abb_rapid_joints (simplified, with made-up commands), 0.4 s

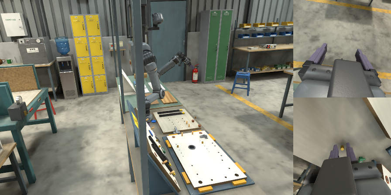R joints 19 -6 128 117 -47 -105 -138, -38 -529 19, 0 0 -100, 82 -57 0, 27. L joints 24 5 -3 108 10 -88 -8, 640 277 287, 69 7 -72, 2 -100 -7, 94. Torso joints 498. Base. Camera -220 -1851 821, 14 92 -37, 99 -16 -4
T_ROB_R: MoveAbsJ [18.7,-6.4,127.7,116.8,-46.6,-104.8,-138.0], v10, fine, tool0;
T_ROB_R: g_MoveTo 27.0;
T_ROB_L: MoveAbsJ [24.3,4.6,-2.6,107.7,10.4,-88.1,-8.0], v10, fine, tool0;
T_ROB_L: g_MoveTo 94.0;
Set_torso [498.0];
Set_base [0.0,0.0,0.0];

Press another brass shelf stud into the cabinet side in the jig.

T_ROB_R: MoveAbsJ [18.6,-6.4,127.5,116.7,-46.6,-104.9,-137.8], v10, fine, tool0;
T_ROB_R: g_MoveTo 0.0;
Set_base [0.0,0.1,0.0];
